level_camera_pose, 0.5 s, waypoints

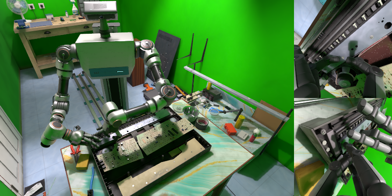R -307 818 614, 78 62 8, 58 -77 28, 0, tips 0 27 135, 23 9 155, 0 34 155, -23 9 155. L -218 824 668, -12 99 3, 96 12 -27, 14, tips 0 16 128, 23 -103 129, 0 -15 131, -23 -100 131. Base. Camera 882, 0 61 79, 100 0 0
R423704404578562508558423528000t500500500i500500500m500500500r500500500 L446706417488599503596512473014t500500500i500500500m500500500r500500500 B500500500

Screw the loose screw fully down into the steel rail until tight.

R423706404577563508559424528000t500505495i500480493m500488500 L445707417488599502597512481006t500496500i500501501m500505500r500498498
